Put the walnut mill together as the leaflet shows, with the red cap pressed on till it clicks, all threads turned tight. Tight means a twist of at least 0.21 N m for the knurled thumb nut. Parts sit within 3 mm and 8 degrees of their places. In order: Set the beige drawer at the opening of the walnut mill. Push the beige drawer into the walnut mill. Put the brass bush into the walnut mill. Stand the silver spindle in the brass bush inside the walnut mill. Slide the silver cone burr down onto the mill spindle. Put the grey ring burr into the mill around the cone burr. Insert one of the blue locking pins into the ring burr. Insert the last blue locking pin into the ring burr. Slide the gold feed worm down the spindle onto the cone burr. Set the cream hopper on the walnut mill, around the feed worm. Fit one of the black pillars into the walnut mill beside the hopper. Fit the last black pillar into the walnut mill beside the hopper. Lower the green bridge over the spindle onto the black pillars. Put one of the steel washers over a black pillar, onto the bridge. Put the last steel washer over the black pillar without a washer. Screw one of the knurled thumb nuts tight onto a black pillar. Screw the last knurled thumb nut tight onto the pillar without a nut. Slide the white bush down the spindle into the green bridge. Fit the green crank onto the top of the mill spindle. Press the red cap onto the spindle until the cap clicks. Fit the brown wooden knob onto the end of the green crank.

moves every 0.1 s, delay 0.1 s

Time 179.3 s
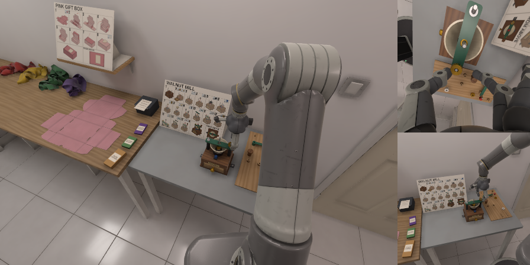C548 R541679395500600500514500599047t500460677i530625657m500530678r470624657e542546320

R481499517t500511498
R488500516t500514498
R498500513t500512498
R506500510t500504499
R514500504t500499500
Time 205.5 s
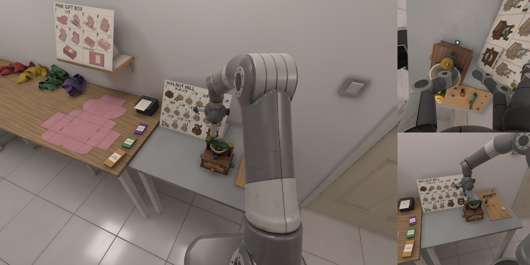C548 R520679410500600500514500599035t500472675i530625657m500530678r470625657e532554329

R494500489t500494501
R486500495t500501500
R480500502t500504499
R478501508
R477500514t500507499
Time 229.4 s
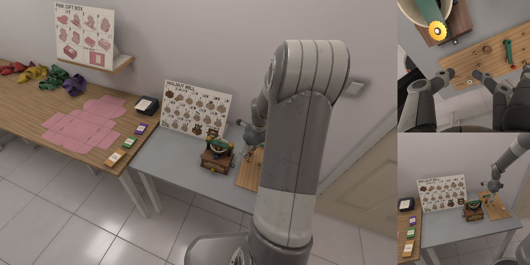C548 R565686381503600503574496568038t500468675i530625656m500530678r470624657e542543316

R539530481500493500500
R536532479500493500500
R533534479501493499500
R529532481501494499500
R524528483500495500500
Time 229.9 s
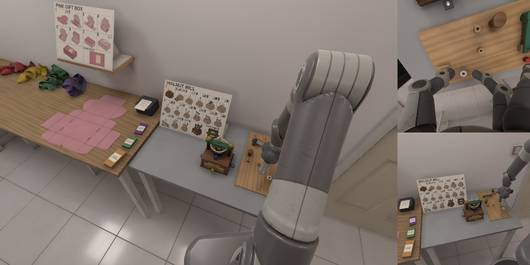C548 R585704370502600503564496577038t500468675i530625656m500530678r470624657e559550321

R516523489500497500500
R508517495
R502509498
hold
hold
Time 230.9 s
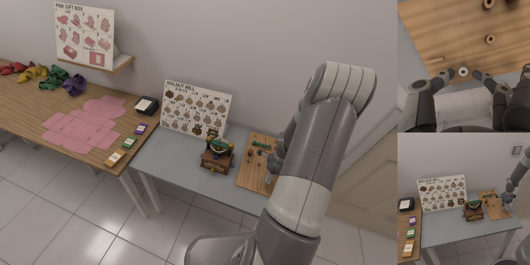C548 R591716366502600503561496579038t500468675i530625656m500530678r470624657e568558325

R500505500
hold
hold
hold
Rt500507500m500493500
Rt500511500m500489500
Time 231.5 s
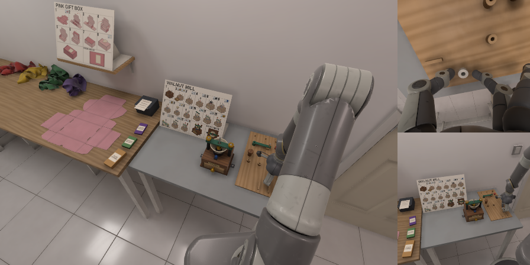C548 R591718366502600503561496579038t500468675i530625656m500529678r470624657e569560327

Rt500511500m500489500
Rm500494500
Rt500502500i500498502m500496499r500499501
Rt500504498i500493506m500490496r500493506
Rt500507497m500486494
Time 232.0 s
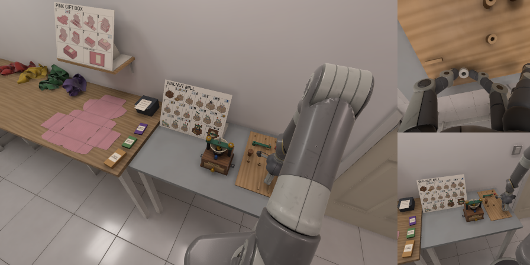C548 R591718366502600503561496579020t500477676i530624657m500521678r470624657e569559327

Ri500493506r500492506
R499494501500499500500t500509497i500492506m500487496r500492506
R496483502i500492506r500492506
R489473505500498500500i500492506r500492505
R479467509500497500500i500492505r500492505
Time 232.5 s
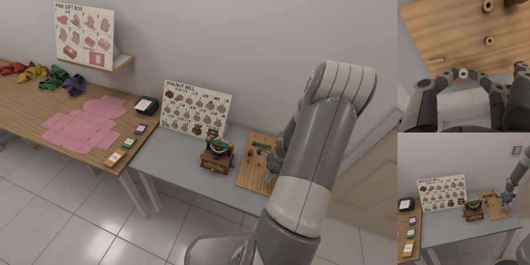C548 R590713367502600503560496580018t500477675i530612667m500519677r470612667e568557325

R470466513500496500500i500493505r500492505
R465468516500496500500i500496502r500492505
R463469518499496500500i500497502r500492505
R462469518499496500500i500501499r500494503
R462470518500496500500
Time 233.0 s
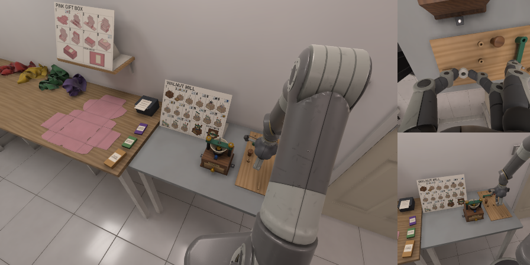C548 R572695375502600503554496584018t500477675i530602674m500519678r470600675e554546318

R462470517500496500500
R462470517500496500500r500498500
R462470518500495501500
R462470518499495501500r500498501
R462470518499496500500
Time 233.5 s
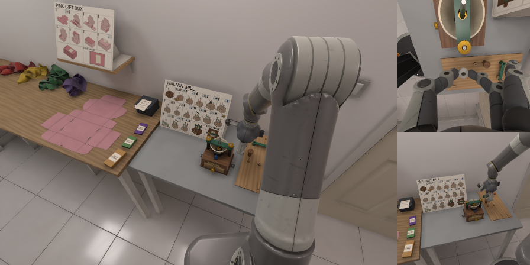C548 R551678385502600504547496588018t500477675i530603674m500519678r470595676e542540312

R461470518500496500500
R462470518500496500500
R466476516500496500500
R472485513500496500500
R480496509
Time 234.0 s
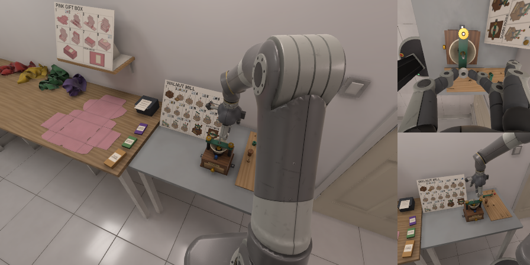C548 R531663394502600504540496592018t500477675i530603674m500519678r470595676e534539310

R489505505500499501500
R496511502500499501500
R499510501
R500507500
hold
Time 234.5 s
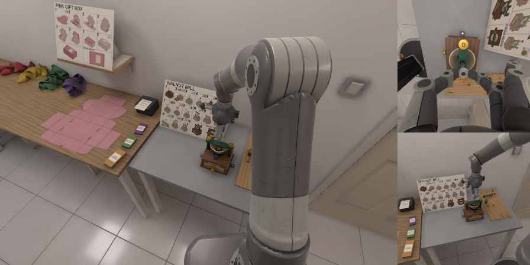C548 R527666397502600503538496592018t500477675i530603674m500519678r470595676e532541313

hold
hold
R500503500
R500507499
R500510499
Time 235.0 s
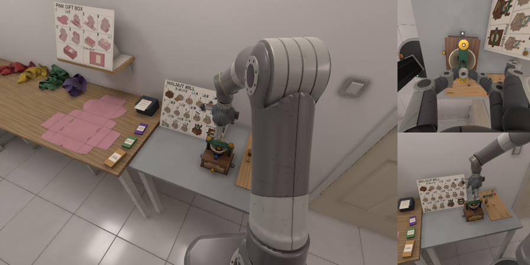C548 R527668396502600504538496592018t500477675i530603674m500519678r470595676e533541314

R500511500
R500512500
R500513500
R500516500
R500517500
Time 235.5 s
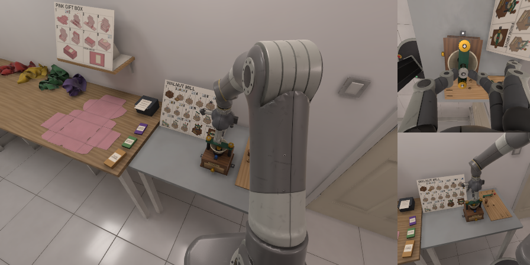C548 R527674396501600503538496592018t500477675i530603674m500519678r470595676e532543317

R500515500
R500511500
R500508500
R500507500
hold
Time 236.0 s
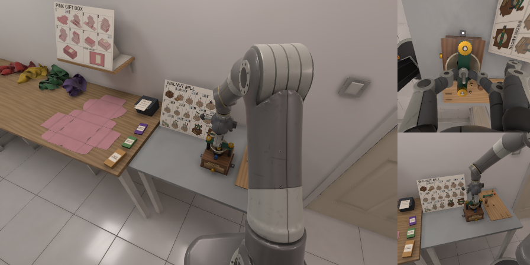C548 R527681396502600503538496592018t500477675i530603674m500519678r470595676e532546320

hold
R500500499
hold
Rt500507498i500504498m500490497
R500501500t500502499i500501499m500497499
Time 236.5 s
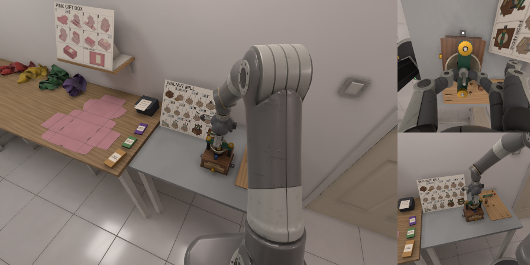C548 R527682396502600504538496592018t500477675i530603674m500519678r470595676e532546321

Rt500499500i500499500m500501500
Rt500498500i500499501m500502500
R500499500t500497500m500503500
R500493500t500495500m500504500
R502487500t500494500i500510493m500506500r500515492
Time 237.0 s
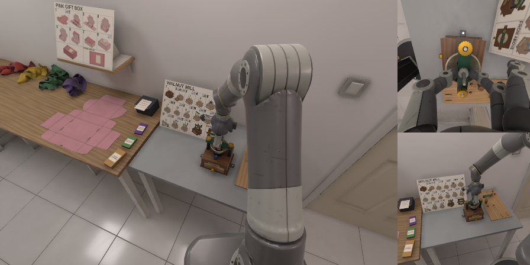C548 R527682396502600503538496592024t500475675i530604673m500522678r470595676e532546321

R513484502t500497500i500515489r500520488
R526483504t500498500i500512491r500521487
R537485507i500512491r500516489
R543489510i500509493r500511491
R545500515r500507494
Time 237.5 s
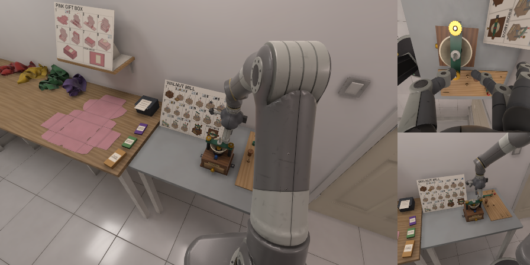C548 R539673399501600504538496592033t500470676i530619662m500527678r470619662e536544318

R544512519i500503497
R542519521
R541521521501500499500i500502498e522521520
R539523519i500504496
R538526518
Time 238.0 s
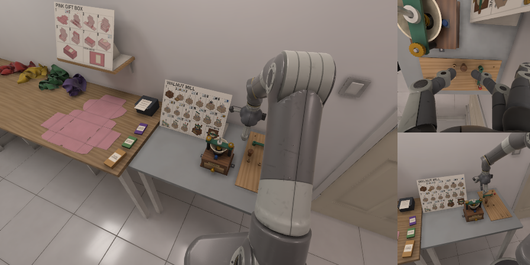C548 R563681409502600503538496592033t500470676i530621660m500527678r470625657e547552327

R536530517501501500500
R534533515i500503497
R533535513
R531535513
R527532512
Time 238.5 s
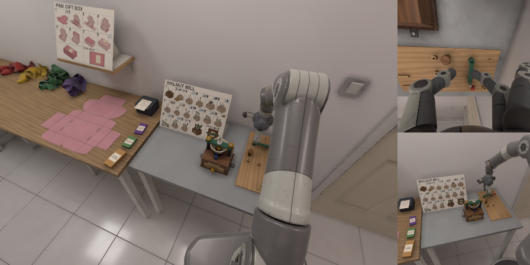C548 R582699417502600503539496592033t500470676i530621660m500527678r470625657e559568338

R523528509i500503497
R514522505
R507516503
R501508501i500503497
R500502500
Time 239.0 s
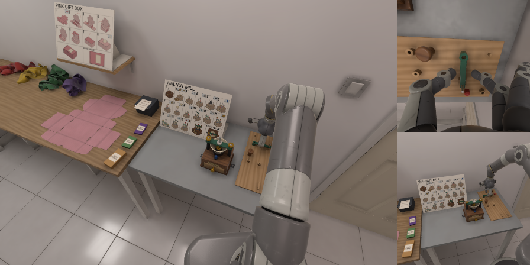C548 R591711420502600504539496592033t500470676i530620661m500527678r470625657e565582343

Ri500503497
Ri500503497
R500501500i500506495
R500506500t500503500i500506495m500495499r500499501
R500511500500499500500t500502500i500506494m500498500r500500499
R500512500t500503500i500502498m500495499r500499501
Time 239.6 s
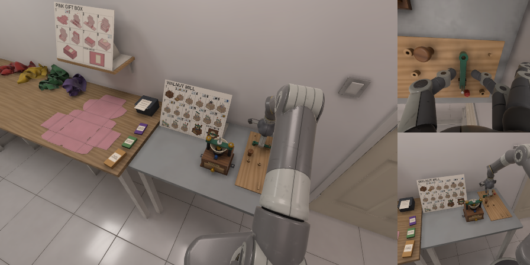C548 R591713420502600504539495592033t500471676i530622660m500527678r470624657e566582344

R500509500t500499500i500502498m500501500r500501499
R500505500t500500501i500505496
Rm500502501
Ri500503497
hold
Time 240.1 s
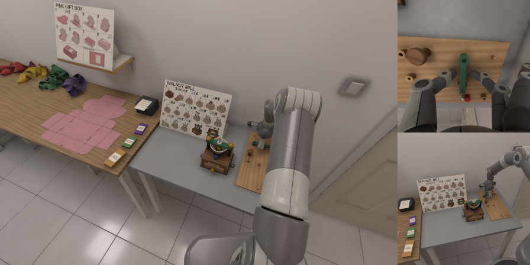C548 R591717420502600504538495592030t500472676i530624657m500525678r470625657e566585345

Rt500505500m500496500
Rt500506500m500495500
Rt500506500m500495500
Rt500506500m500495500
Rt500506500m500495500
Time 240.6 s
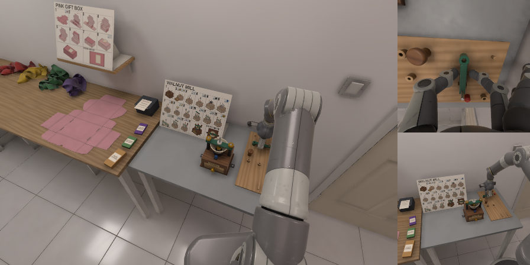C548 R591717420502600504538495592021t500477676i530625657m500522678r470625657e566585345

Rt500506500m500495500
Rt500506500m500495500
Rt500504498i500499501m500495498r500499501
Rt500511495i500494505m500484493r500494505
Rt500517492i500493506m500474487r500493506
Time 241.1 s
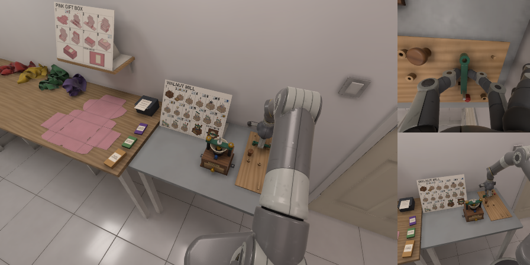C548 R591717420502600504538495592012t500482677i530625657m500518679r470625657e566585345

R500498500t500519491i500493506m500471486r500492506
R498487499i500492506r500492506
R495475498i500492506r500492506
R484467493i500492506r500492505
R472465486i500492505r500492505
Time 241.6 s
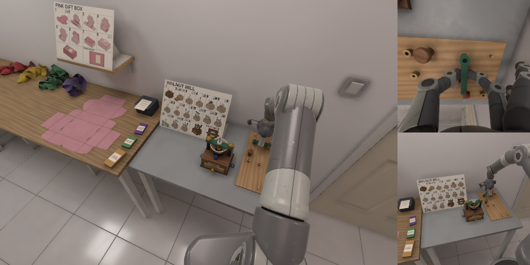C548 R590711420502600505538495592009t500484675i530614666m500517678r470614666e565581343

R465464483i500492505r500492505
R463465481i500492505m500471486r500492505
R463465481i500492504r500492505
R462465481r500492504
R461465481
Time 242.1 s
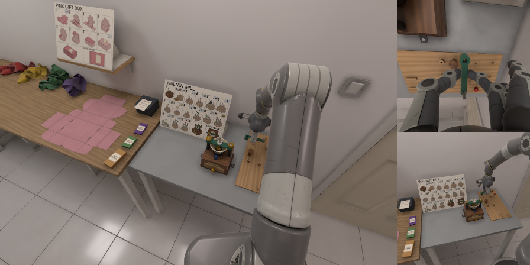C548 R572692411502600505538494592009t500484675i530602673m500517678r470602673e554561333

R462465481i500495502
R463465482r500497501
R463465482
R462465482
R463466482
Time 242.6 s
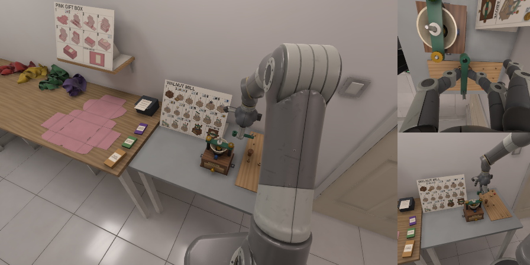C548 R551673401502600505538494592009t500484675i530595676m500517678r470595676e542545319

R467473484
R472483486
R482497492
R492508496
R498512499
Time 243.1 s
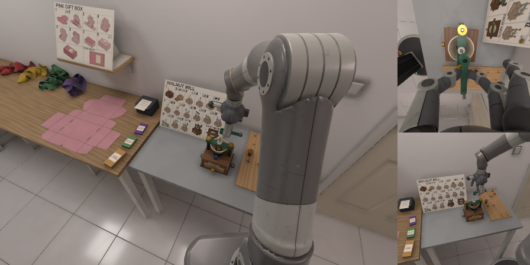C548 R535661394502600505538495592009t500484675i530595676m500517678r470594676e536537308

R500510500
R500505500
hold
hold
R499503499501501500500
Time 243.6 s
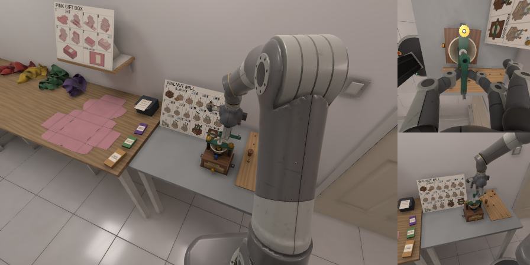C548 R534666393502600504538495592009t500484675i530595676m500517678r470594676e535539310

R499506498501502500500
R499507498501502500500
R500508499
R501509500
R500510500
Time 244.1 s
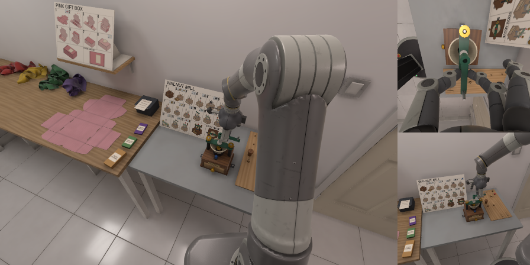C548 R534669393502600506540494591009t500484675i530595676m500517678r470594676e535539311

R500510500
R500511500
R500511500
R500510500
R500506500
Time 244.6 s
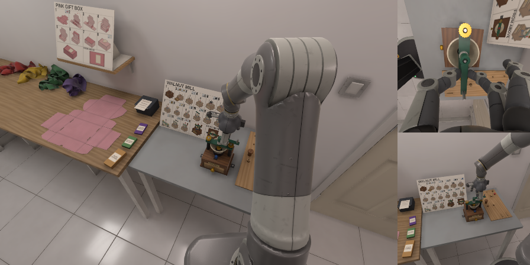C548 R534675393502600506540494591009t500484675i530595676m500517678r470594676e535541314

hold
hold
R500500500t500513494m500478490
R500501500t500505498m500492497
Rt500499500m500501500
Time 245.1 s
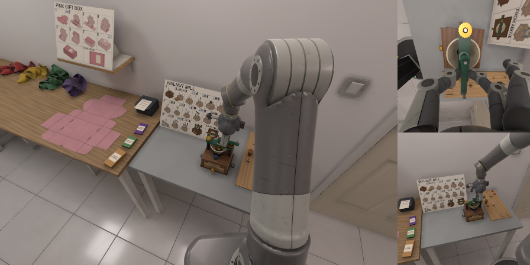C548 R534677393502600506540494591010t500483675i530595676m500517678r470594676e535542315

R500499500t500498500m500502500
R500498500t500497500m500503500
R500497500t500496500m500503500
R500493500t500489500i500514493m500509500r500514493
R502488501500499500500t500491500i500520489m500507500r500517491
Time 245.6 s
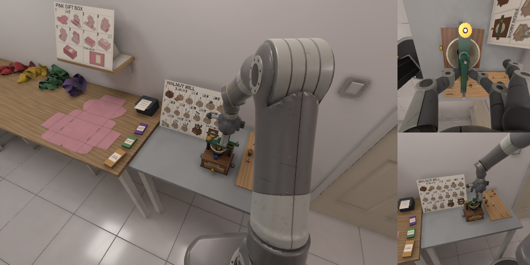C548 R534676393502600506540494591018t500479676i530595676m500521678r470594676e535542315

R512484508500496500500t500493500i500522486r500517490
R524483516500492500500i500515489r500516489
R535486522499488500500i500511491r500514490
R542492523499486500500i500507494r500511492
R545504521500486500500
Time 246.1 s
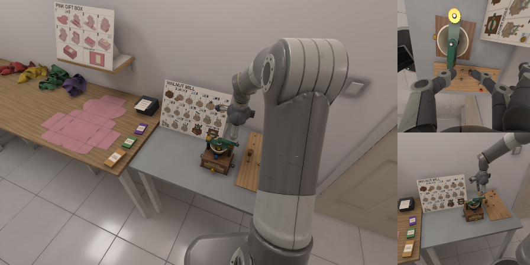C548 R546668400501600505526494596032t500471676i530621660m500527678r470621660e540542315

R546515518500486500500r500502498
R546521516500486500500i500501499
R546522515501486500500r500502498
R546521515501487500500r500503497e532522516
R546521515500487500500i500501500
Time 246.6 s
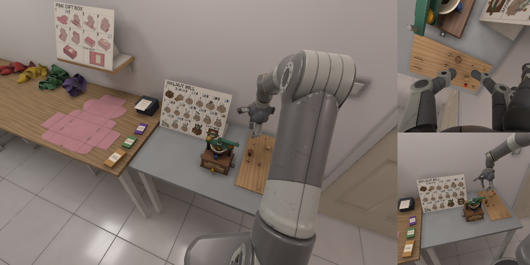C548 R571677409500600505500495600032t500471676i530624657m500527678r470622659e554551324

R546524513500486499500
R544527511501486499500
R542529508501486500500
R541532506501486500500
R539535503500486500500
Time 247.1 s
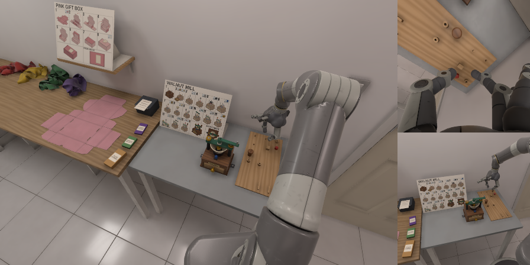C548 R596691415498600504473495596033t500471676i530625657m500527678r470622659e571567332

R537536501500487499500
R532534500501488499500
R527530499501490500500
R518523499501494500500
R509517500501497499500
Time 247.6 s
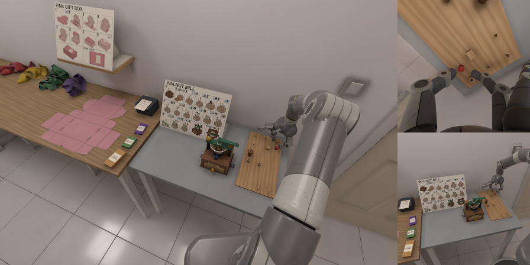C548 R614710415497600503452496588033t500471676i530625657m500527678r470622659e584585336

R502509501
hold
R500499500500500500500
hold
hold
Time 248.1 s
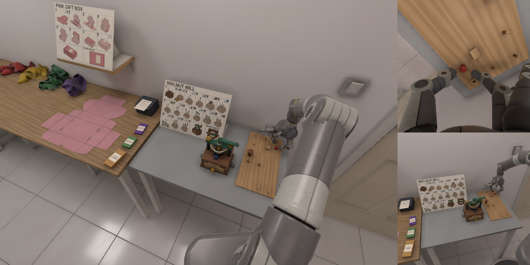C548 R615713415498600504450495587033t500471676i530625657m500527678r470622659e586589337

R499506500
R500512500
R500514500
R500511500
R500506500
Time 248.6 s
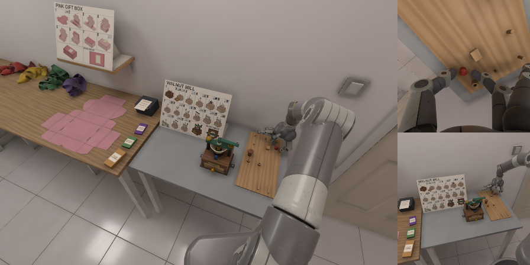C548 R615718415497600504450496587033t500471676i530625657m500527678r470622659e586592337

hold
hold
Rt500504500m500496500r500503498
Rt500511500m500488500
Rt500511500m500488500
Rt500508500m500493500
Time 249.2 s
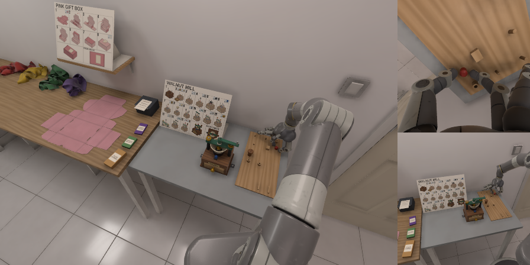C548 R615718416498600504450496587021t500476676i530625657m500521678r470624658e586593338

Rt500504499i500499501m500494498r500499501
Rt500507497i500496504m500487494r500494505
Rt500512495i500492507m500480491r500493506
Ri500491507r500492506
R499499500t500513495i500492507m500481492r500492506
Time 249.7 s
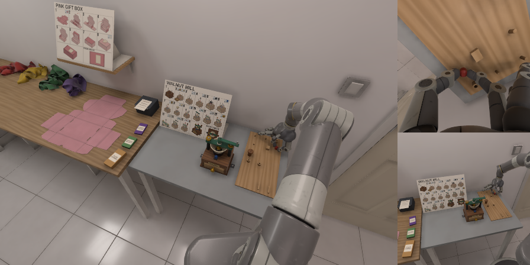C548 R615718416498600504450496587013t500480675i530620661m500516677r470619662e586593338

R496489499i500492506r500492506
R492477498i500492505r500492505
R481468496500501500500i500492505r500492505
R469467493500502500500i500493504r500492505
R460469491500502500500i500493504r500492505
